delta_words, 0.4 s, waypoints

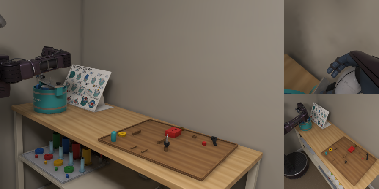R -677 339 1830, 0 100 0, -76 0 65, 35, tips 12 15 104, 20 62 106, 5 62 105, -8 34 55, -18 33 50. Base. Camera 547, 2 22 97, 100 -7 0

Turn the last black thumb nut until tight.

R right 32 down 1 away 12 tipaway 0 close 1t501501500i500500500m499500500r500500500l500500500 B500500500
